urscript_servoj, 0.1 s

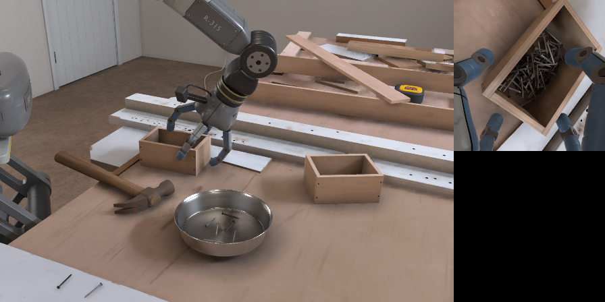R joints 14 78 51 14 82 -70, 418 -46 50, -42 35 -84, 65 76 0, 92, tips 0 -53 123, 53 0 123, 0 53 123, -53 0 123. Torso joints 272. Camera 175 -863 442, 32 84 -43, 94 -35 2
servoj([0.2522, 1.3630, 0.8832, 0.2423, 1.4288, -1.2223])
rq_move(68)
set_thumb([0.000, -0.053, 0.123])
set_index([0.053, 0.000, 0.123])
set_middle([0.000, 0.053, 0.123])
set_ring([-0.053, 0.000, 0.123])
set_torso([0.272])

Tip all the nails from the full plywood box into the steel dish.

servoj([0.2519, 1.3618, 0.8860, 0.2425, 1.4268, -1.2225])
rq_move(110)
set_thumb([0.000, -0.040, 0.123])
set_index([0.041, 0.000, 0.123])
set_middle([0.000, 0.041, 0.123])
set_ring([-0.041, 0.000, 0.123])
